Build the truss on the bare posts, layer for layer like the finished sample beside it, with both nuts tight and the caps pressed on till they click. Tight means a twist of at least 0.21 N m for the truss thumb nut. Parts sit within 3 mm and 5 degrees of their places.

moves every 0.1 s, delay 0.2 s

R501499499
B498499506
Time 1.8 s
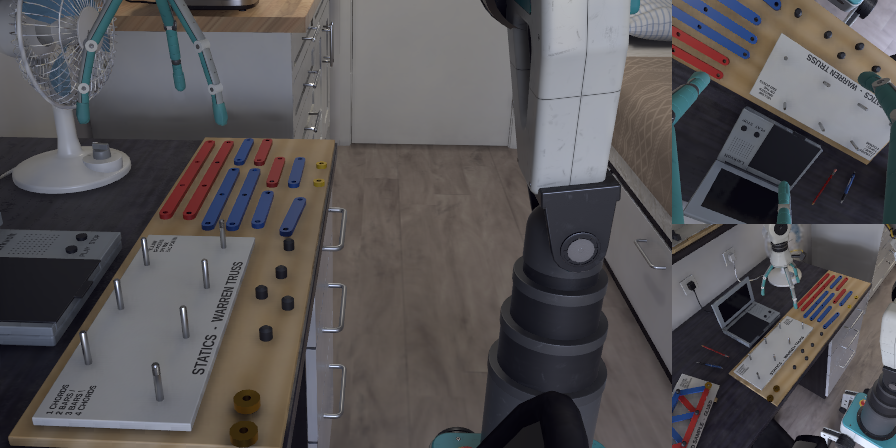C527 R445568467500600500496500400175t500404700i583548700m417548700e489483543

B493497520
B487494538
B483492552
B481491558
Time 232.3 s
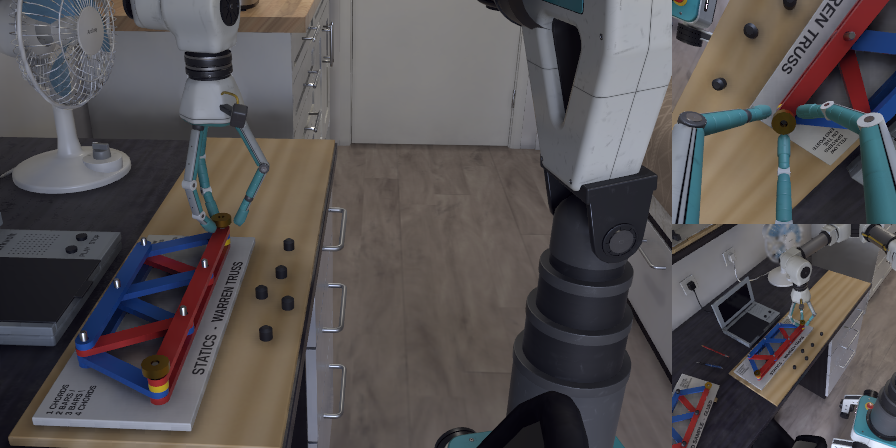C527 R460611473500600500401500485033t500477700i520511699m480511700e482528558

R501499500500437500500
R501498499500454501500
hold
R501499499500491500500
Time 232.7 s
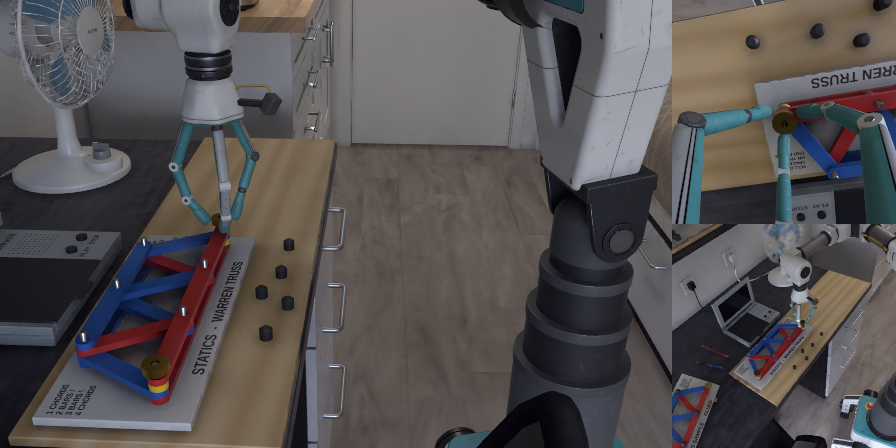C527 R460611473500600500438500421033t500477700i520511699m480511700e482528558

hold
hold
hold
R501498499500502500500t500506500i496498500m505497500
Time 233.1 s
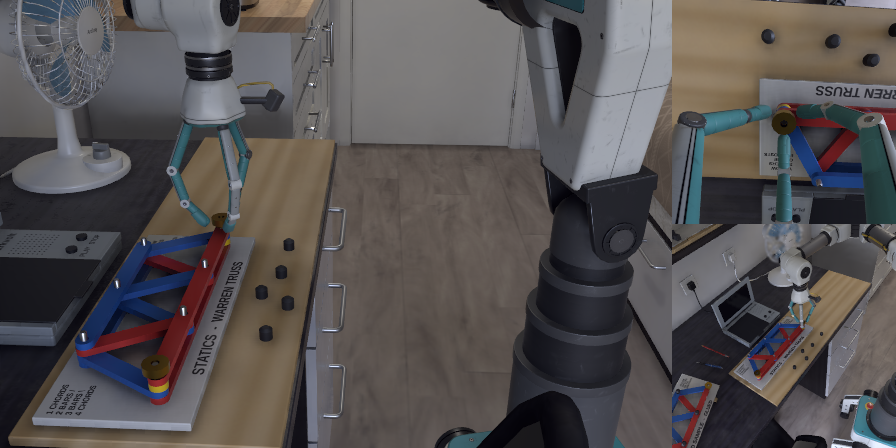C527 R460611473500600500450500413033t500477700i520511699m480511700e482528558

R501498499500504500500
R501499499500508500500t500506500i496498500m505497500
R501499499500515500500t500502500i496497500m501500500
R501499499500532500500t500504498i497498499m504498498
R501499499500550500500t500508497i492496497m509494496e501499501
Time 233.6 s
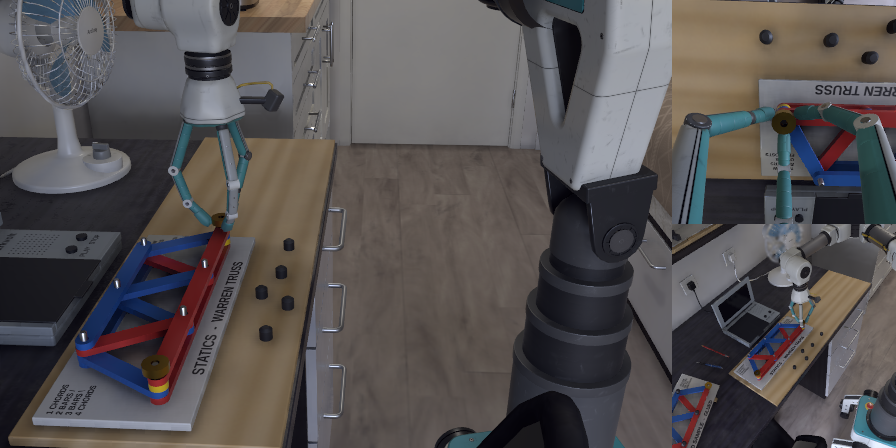C527 R460611473500600500447500415025t500482700i517510700m484509700e482528558

R501499499500563500500t500512496i487494495m514490495
R501499499500569500500t500513496i486494495m514489495
R502499499500571500500m513489495
R501498499500571500500e501499502
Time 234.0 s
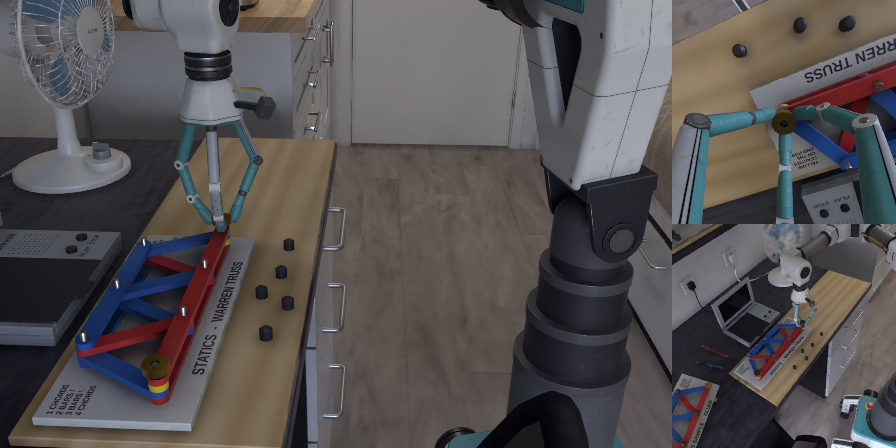C527 R460611473500600500413500450022t500483699i516508699m486510699e482528558

R501498499500571500500
R501498499500571500500
R501499499500571500500
R501499499500571500500e501500501
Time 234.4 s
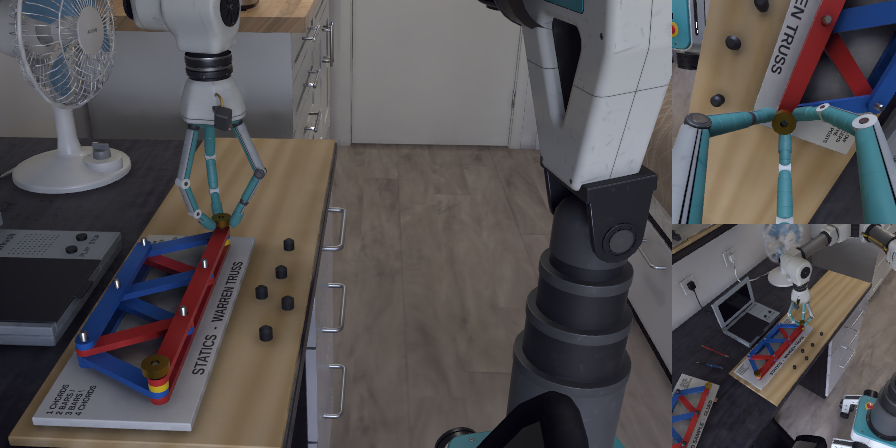C527 R460611473500600500404500530021t500483699i515509699m486510699e482528558

R501498499500571500500m512488495
R501498499500571500500
R501499499500571500500
R501498499500571500500e501500502
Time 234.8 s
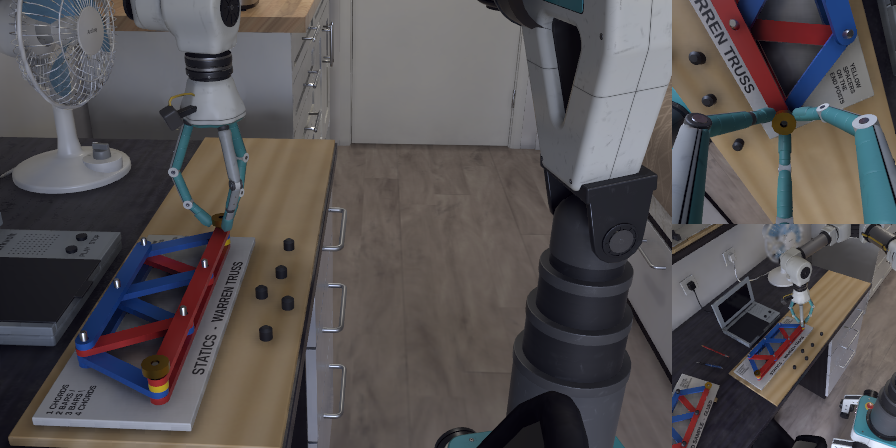C527 R460611473500600500457500590022t500483699i515509699m485510699e482528558

R501498499500571500500
R501498499500571500500
R501499499500571500500e501499501
R501498499500571500500
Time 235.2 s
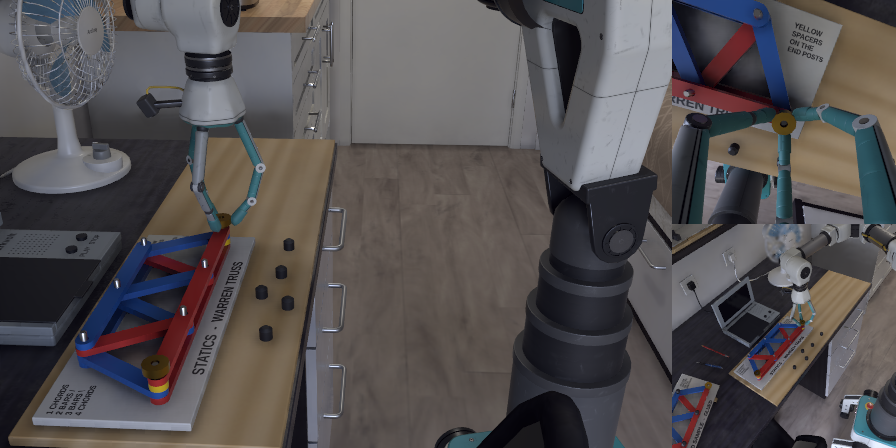C527 R460611473500600500537500593022t500483699i515509699m485509699e482528558

R501498499500571500500
R501499499500571500500
R501499499500571500500t500511496i487492495m512487494e501500502
R501498499500571500500
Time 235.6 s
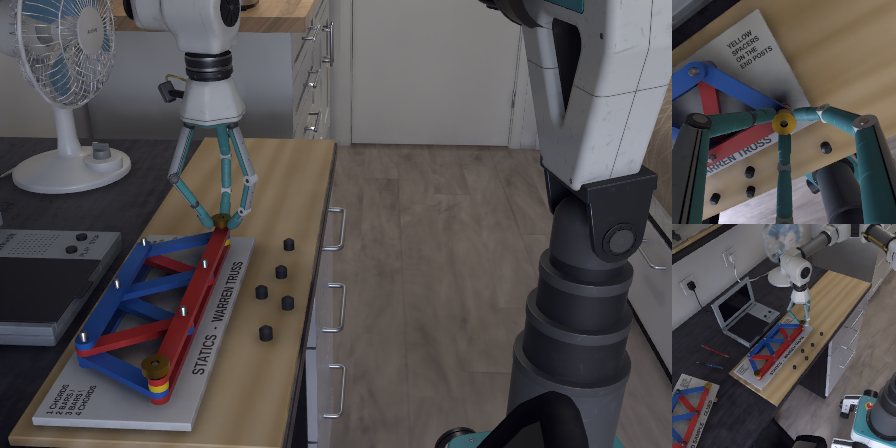C527 R460611473500600500593500536022t500483699i515509699m485509699e482528558

R501498499500570500500
R501498499500570500500
R501498499500571500500e501500501
R501498499500571500500
